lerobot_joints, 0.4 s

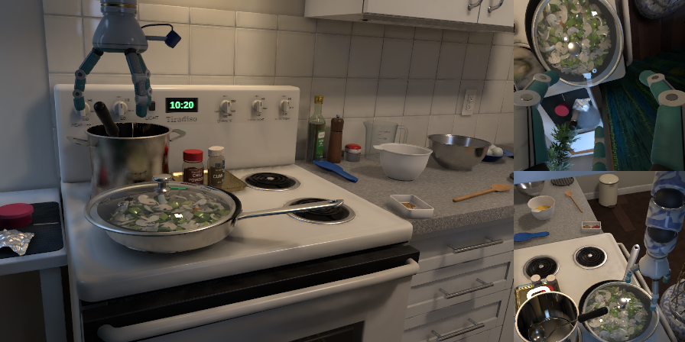R joints 52 33 -32 -2 8 -29 -78, 867 -259 292, 0 0 -100, 1 100 0, 129, tips 0 -72 147, 63 36 147, -63 36 147. Torso joints 840. Camera 384 403 402, 31 -91 -28, -94 -33 5
{"j1.pos": 51.6, "j2.pos": 33.1, "j3.pos": -31.7, "j4.pos": -1.6, "j5.pos": 8.4, "j6.pos": -29.3, "j7.pos": -78.2, "grip.pos": 91, "thumb_x.pos": 0.0, "thumb_y.pos": -72.3, "thumb_z.pos": 147.1, "index_x.pos": 62.7, "index_y.pos": 36.1, "index_z.pos": 147.3, "middle_x.pos": -62.7, "middle_y.pos": 36.1, "middle_z.pos": 147.3, "t1.pos": 840.4}

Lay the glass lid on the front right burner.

{"j1.pos": 53.3, "j2.pos": 32.4, "j3.pos": -30.6, "j4.pos": -3.6, "j5.pos": 6.1, "j6.pos": -26.2, "j7.pos": -72.4, "grip.pos": 72, "thumb_x.pos": 0.0, "thumb_y.pos": -62.7, "thumb_z.pos": 146.4, "index_x.pos": 48.4, "index_y.pos": 27.8, "index_z.pos": 146.6, "middle_x.pos": -48.4, "middle_y.pos": 27.8, "middle_z.pos": 146.6, "t1.pos": 834.5}
